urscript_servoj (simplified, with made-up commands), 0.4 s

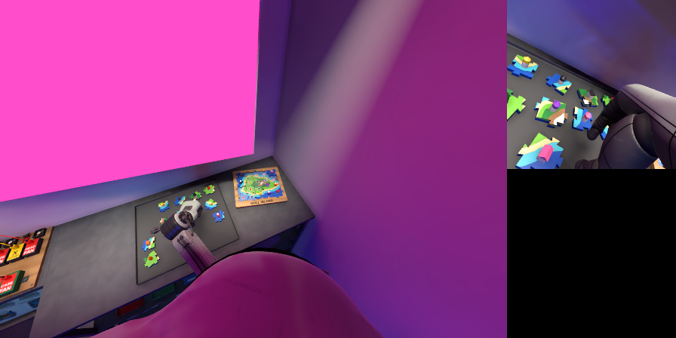R joints -55 1 110 -26 -82 40, 422 356 66, 4 0 -100, 98 21 4, 19, tips 19 30 149, 20 83 150, 8 53 89, -14 48 79. Torso joints 712. Base. Head 9 50. Camera 106 12 868, 64 10 -76, 15 -99 0
servoj([-0.9628, 0.0237, 1.9213, -0.4577, -1.4262, 0.6967])
rq_move(213)
set_thumb([0.019, 0.030, 0.149])
set_index([0.020, 0.083, 0.150])
set_middle([0.008, 0.053, 0.089])
set_ring([-0.014, 0.048, 0.079])
set_torso([0.712])
set_base([0.000, 0.000, 0.0000])
set_head([0.1502, 0.8681])

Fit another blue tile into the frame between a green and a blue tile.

servoj([-1.0834, 0.0613, 1.8720, -0.5098, -1.4632, 0.8077])
set_thumb([0.020, 0.030, 0.149])
set_middle([0.008, 0.052, 0.089])
set_ring([-0.014, 0.049, 0.080])
set_base([0.000, 0.000, 0.0002])
